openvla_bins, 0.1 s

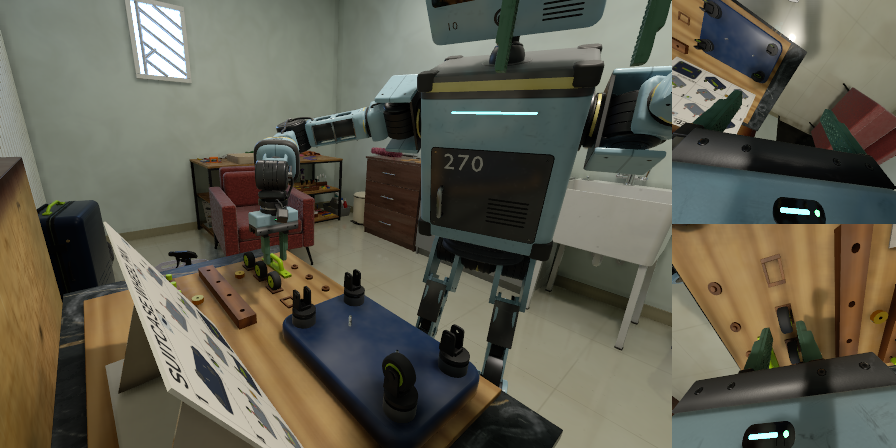R -155 84 793, -3 95 31, -80 16 -58, 34. L 244 -178 332, -3 95 31, 83 20 -52, 110. Base. Camera 439, 3 -95 -31

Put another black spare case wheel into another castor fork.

128 131 131 128 128 128 79 128 128 128 128 128 128 255 128 128 128
